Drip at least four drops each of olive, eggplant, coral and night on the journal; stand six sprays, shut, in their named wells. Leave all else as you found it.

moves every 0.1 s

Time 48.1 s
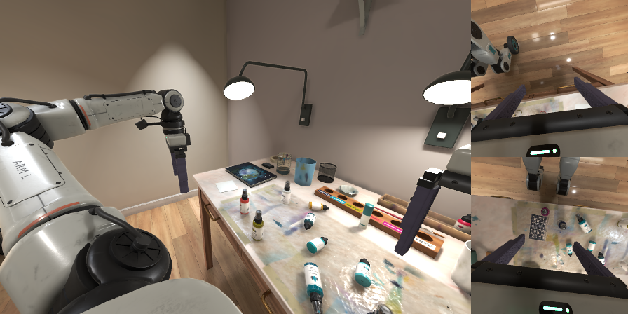C519 R575555284500600500453500589128e577502210 L452566374500600500453500588128e407511315 E562520

hold
E491503
E468510
E436520
E403530
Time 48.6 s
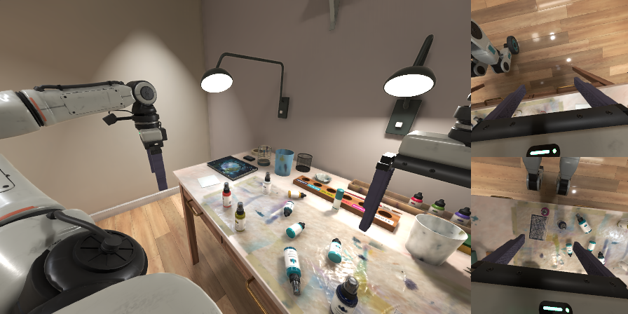C522 R569557290500600500444500583128e580504217 L436569365500600500443500582128e398513302 E553523

E378538
E364542
E364542
E378538
E405530
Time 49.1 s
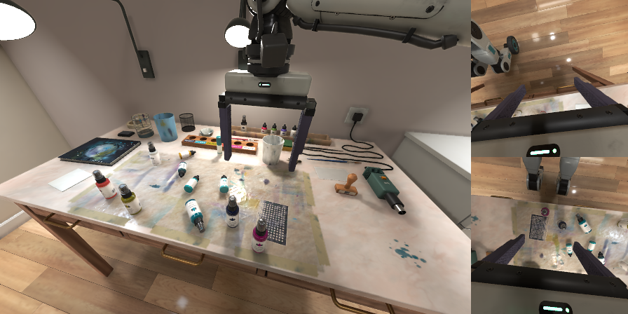C534 R513551321500600500404500528128e568498271 L362562294500600500404500527128e374507221 E513535

E440519
hold
hold
hold
hold
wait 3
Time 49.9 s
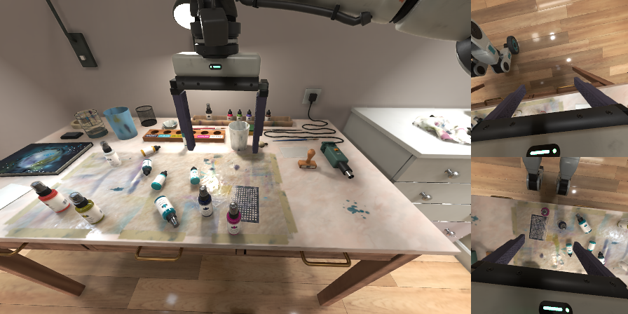C538 R492551321500600500400500507128e557497284 L351562264500600500400500507128e377507194 E504538

R500496500e500496500 L500496500e500496500
R500489500e500489500 L500489500e500489500
R500481500e500482500 L500481500e500482500
R500476500e499478499 L500476500e500478500
R500475500e499477499 L500475500e500478501
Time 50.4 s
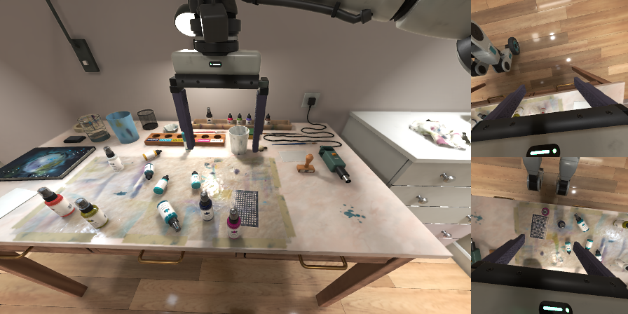C538 R492548321500600500400500507128e555496283 L350560264500600500400500507128e376505195 E504538

R500478500e500479500 L500478500e500479500
R500484500e501481501 L500484500e500480499
R500492500e502488501 L500492500e500487499
hold
hold
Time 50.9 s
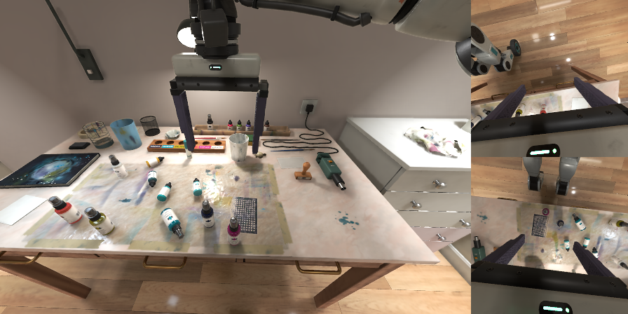C538 R494551322500600500400500508128e558497285 L352562267500600500400500508128e377506197 E504538

hold
hold
hold
B500500503
B499500510
B498500519
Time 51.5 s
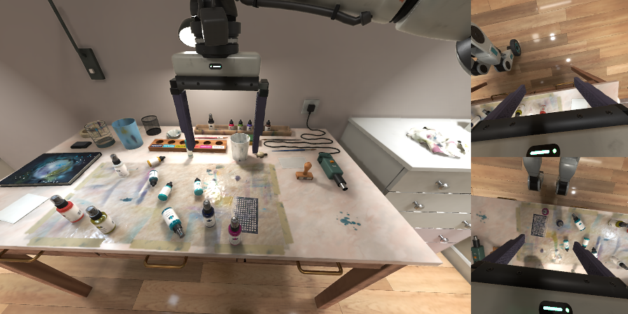C538 R492550322500600500400500507128e556497286 L351561264500600500400500506128e378506194 E504538

B497500527
R499500500 L500500499 B496500535
L500500499 B495500542
B494500549
B493500556
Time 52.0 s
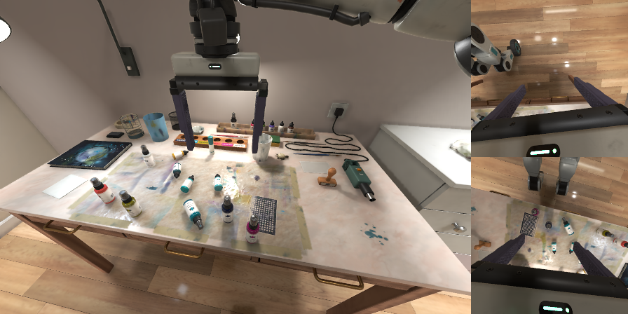C538 R491551319500600500400500506128e556497283 L351562260500600500400500506128e378506191 E504538

L499500499 B492499562
R499500499 B492499566
B492499571
B492500575
B491500578
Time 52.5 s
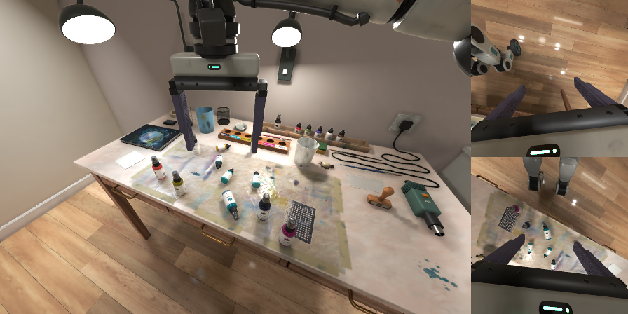C538 R489550322500600500400500504128e554496287 L349561261500600500400500504128e378506192 E504538

B490499580
B490499581
L501499499 B491499581
B491499580
L500500500 B491499579
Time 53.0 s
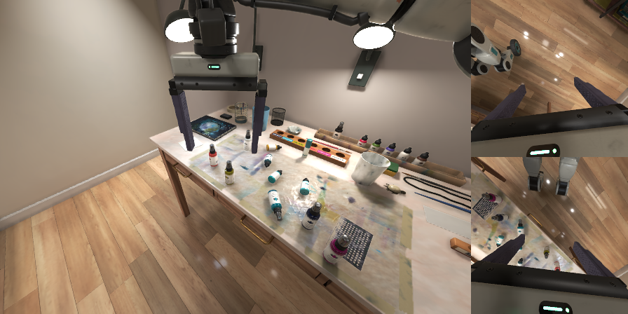C538 R494551320500600500400500505128e559497284 L354562259500600500400500505128e382507191 E504538

B491500577
B491500574
B492500570
B492499565
B493499559
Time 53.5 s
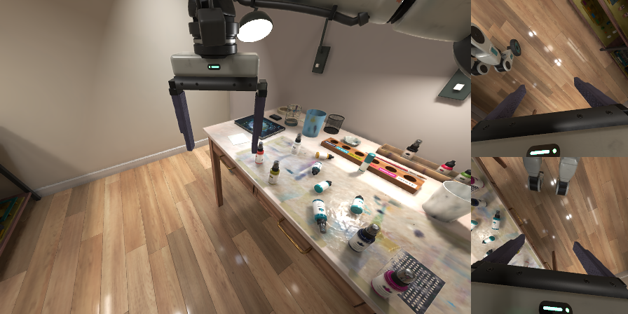C538 R492550320500600500400500506128e556496285 L351561261500600500400500505128e379506192 E504538

B494500553
L501500501 B495500547
R500500501 B495500540
B496500532
R501500500 B497500524
